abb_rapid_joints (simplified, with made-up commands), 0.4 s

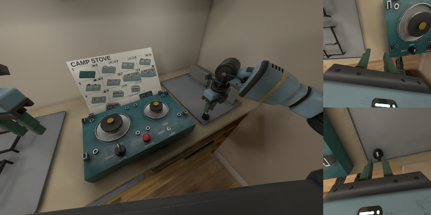R joints 102 49 -77 96 -96 95 23, 523 -282 75, 0 2 -100, 39 -92 -2, 26. L joints 125 71 -77 125 -72 107 -124, 367 329 220, 0 0 -100, -2 -100 0, 38. Torso joints 438. Base. Head -6 46. Camera 176 -8 471, 69 -7 -72, -10 -100 0
T_ROB_R: MoveAbsJ [102.2,49.2,-76.7,96.4,-95.6,95.3,23.3], v10, fine, tool0;
T_ROB_R: g_MoveTo 25.8;
T_ROB_L: MoveAbsJ [124.8,71.0,-76.8,124.9,-72.2,107.4,-123.9], v10, fine, tool0;
T_ROB_L: g_MoveTo 37.8;
Set_torso [438.4];
Set_base [0.0,0.0,0.0];
Set_head [-5.7,46.0];

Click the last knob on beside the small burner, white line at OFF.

T_ROB_R: MoveAbsJ [99.7,49.3,-77.8,96.0,-97.8,92.8,19.6], v80, fine, tool0;
